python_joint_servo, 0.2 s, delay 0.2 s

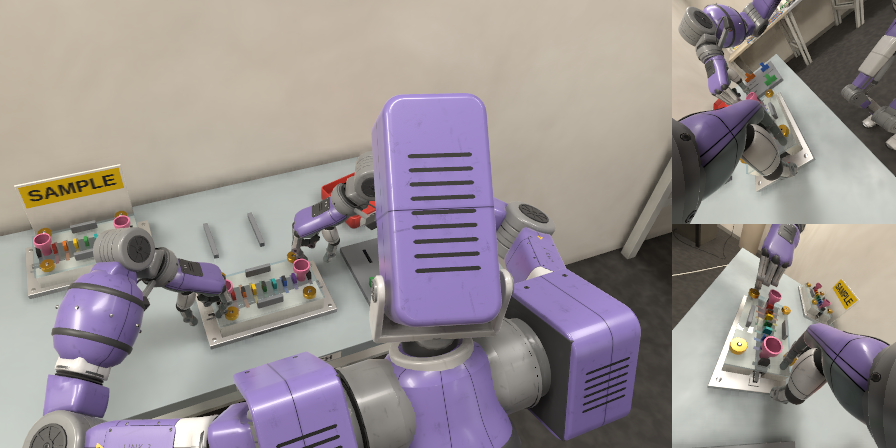R joints 104 32 -63 101 80 -71 -7, 527 1 67, -1 0 -100, 34 94 0, 18, tips 15 21 125, 17 65 125, 6 43 74, -10 40 66. L joints 79 59 -30 107 103 -90 -51, 456 227 69, 0 0 -100, 0 100 0, 19, tips 15 -21 125, 15 -66 124, 6 -43 75, -10 -40 66. Torso joints 281. Camera -231 289 953, 65 -29 -70, -37 -93 4
right.servo_j([1.824, 0.559, -1.102, 1.769, 1.396, -1.243, -0.127])
right.gripper.move(0.018)
right.move_thumb(0.015, 0.021, 0.125)
right.move_index(0.017, 0.065, 0.125)
right.move_middle(0.006, 0.043, 0.074)
right.move_ring(-0.010, 0.040, 0.066)
left.servo_j([1.385, 1.030, -0.526, 1.867, 1.801, -1.577, -0.890])
left.gripper.move(0.019)
left.move_thumb(0.015, -0.021, 0.125)
left.move_index(0.015, -0.066, 0.124)
left.move_middle(0.006, -0.043, 0.075)
left.move_ring(-0.010, -0.040, 0.066)
torso.move(0.281)

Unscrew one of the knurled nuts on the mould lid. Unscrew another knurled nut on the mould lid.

right.servo_j([1.854, 0.448, -1.115, 1.615, 1.379, -1.239, -0.170])
right.gripper.move(0.024)
right.move_index(0.014, 0.079, 0.126)
right.move_middle(0.006, 0.044, 0.075)
right.move_ring(-0.010, 0.041, 0.066)
left.servo_j([1.368, 1.013, -0.538, 1.987, 1.776, -1.533, -0.776])
left.gripper.move(0.024)
left.move_index(0.014, -0.077, 0.126)
left.move_middle(0.006, -0.043, 0.074)
left.move_ring(-0.010, -0.041, 0.066)
